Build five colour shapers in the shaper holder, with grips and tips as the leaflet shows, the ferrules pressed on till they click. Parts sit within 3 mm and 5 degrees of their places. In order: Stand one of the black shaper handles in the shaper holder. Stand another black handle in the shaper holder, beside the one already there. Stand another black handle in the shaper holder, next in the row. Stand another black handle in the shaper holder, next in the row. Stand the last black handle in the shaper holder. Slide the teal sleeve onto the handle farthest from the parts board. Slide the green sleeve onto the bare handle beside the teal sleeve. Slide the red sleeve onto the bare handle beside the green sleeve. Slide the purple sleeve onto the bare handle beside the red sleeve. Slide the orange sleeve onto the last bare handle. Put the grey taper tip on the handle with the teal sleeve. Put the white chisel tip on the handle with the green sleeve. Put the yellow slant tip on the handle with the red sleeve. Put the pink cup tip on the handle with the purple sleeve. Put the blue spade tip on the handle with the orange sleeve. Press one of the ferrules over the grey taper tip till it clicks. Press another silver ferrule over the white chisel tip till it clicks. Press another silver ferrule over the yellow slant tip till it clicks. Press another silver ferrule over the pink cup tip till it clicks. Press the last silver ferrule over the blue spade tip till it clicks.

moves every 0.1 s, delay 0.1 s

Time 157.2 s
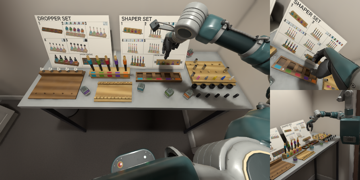C556 R541588362498600500510500600023t515528625i524566625m507566626r490541566l478539560e609552292

R556513493
R555515493501501499500
R555517493
R555518493
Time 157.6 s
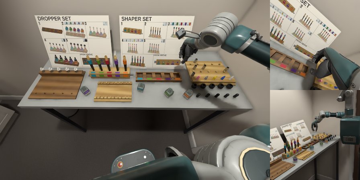C556 R563593360498600500510500600023t515528625i524566625m507566626r490541566l478539560e618552274

R555520494500500499500e509499464
R553523494e507500469
R552524494e505501474
R549526494
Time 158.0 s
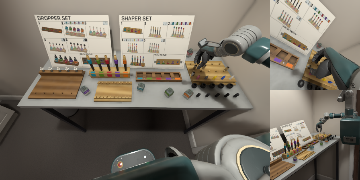C556 R586601358499600500510500600023t515528625i524566625m507566626r490541566l478539560e622551259

R545527494
R535524494500500499500
R524517496
R512509498
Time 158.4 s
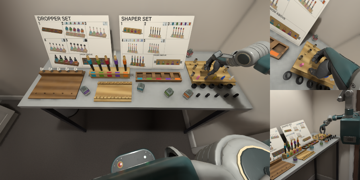C556 R604613356499600500510500600023t515528625i524566625m507566626r490541566l478539560e623551252

hold
R499500499
hold
hold
R498507499t500503499m499499499
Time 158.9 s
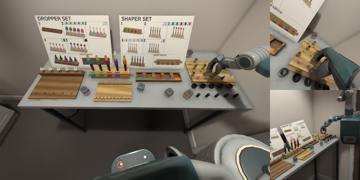C556 R607615356500600500510500599023t515528625i524566625m507566626r490541566l478539560e623550251

R498516499t500507498i499497499m499497499r500500499l501501499
R498520499t500503500i500498500m500497500r500500501l501500500
R499518499t500501500i500499500m501500500r500500501
R499514499t500504499i500498500m500498499r500500499l500500499
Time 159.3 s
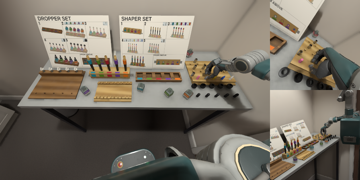C556 R607620355500600500510500599016t515532624i523564625m506564625r490541565l479539559e623550253

R499510499t500499500i500501500m500499500r500499500l500501500
R498505499t500503500i500499500m500498500r500500499l500500499
Rt500504499i500498500m500498500r500500497l500500497
Rt500499500i500499500m499500500r500500501l500500501
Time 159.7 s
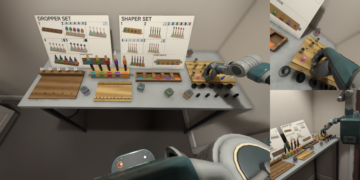C556 R607625355500600500510500599015t515533624i524564625m506563625r490540565l479539559e622550254

Rt500500501i500499501m500499501r500500502
Rt500501501i500496500m500496500
Ri500495500
Rt500505500i500494500m500495500
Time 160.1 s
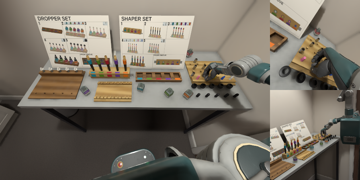C556 R607625355500600500510500599011t515535624i524561626m506560625r490540566l478539560e622551254

Ri500495500m500496500
Rt499500500i500494500m500495500
Rt500504498i499498499m500499499r500500499l500500499
Rt501509497i499497498m500498498r500500497l501500497
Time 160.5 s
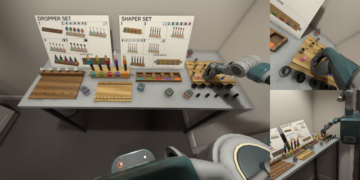C556 R607625356500600500510500599005t515536625i524556626m506556626r490540566l478539560e622551254

R499498499i499498498
R499489499t501509498i499496499m500497499r500500497l501500497
R497480499m500496499r500500497
R490473499t501507498r500500497l500500498
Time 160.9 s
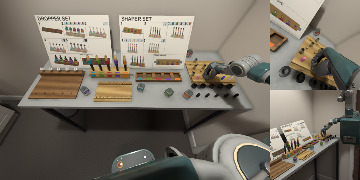C556 R607624356500600500510500599004t515538624i524557626m506557625r490540563l479539557e622550253

R480471500i499495498r500500497l500500498
R468470502
R457469503r500501498l500501498
R449471503
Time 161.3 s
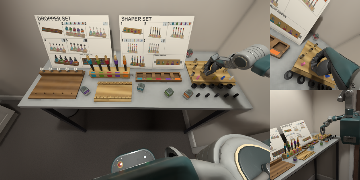C556 R600613356500600500510500599003t515538625i524556626m507557626r490540560l479539554e622550253

R446473503
R444476503m499496498r500501499l500501499
R443478504
R443480504
